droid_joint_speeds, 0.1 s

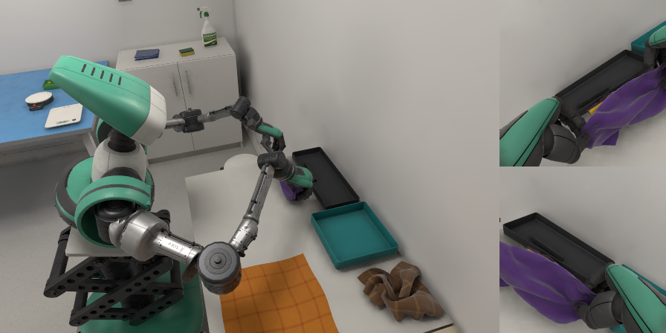R joints 99 45 -71 104 59 -74 58, 634 -99 62, -1 17 -99, 100 6 0, 0, tips 16 43 123, 21 58 126, 4 56 124, -12 51 121, -27 53 109. L joints 82 36 -48 109 49 -90 53, 611 85 85, -1 -18 -98, -100 5 0, 0, tips 16 -46 121, 20 -59 125, 5 -57 124, -12 -53 122, -27 -55 110. Torso joints 88. Base. Camera 333 -831 802, 15 77 -63, 97 -24 -5

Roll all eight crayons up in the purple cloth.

[-0.06, 0.08, -0.01, 0.16, -0.05, 0.00, 0.09, 1.00, 0.000, 0.000, 0.000, 0.000, 0.000, 0.000, 0.000, 0.000, 0.000, 0.000, 0.000, 0.000, 0.000, 0.000, 0.000, -0.16, 0.12, 0.00, 0.25, -0.05, 0.01, 0.12, 1.00, 0.000, 0.000, 0.000, 0.000, 0.000, 0.000, 0.000, 0.000, 0.000, 0.000, 0.000, 0.000, 0.000, 0.000, 0.000, 0.000, 0.000, 0.000, 0.00]
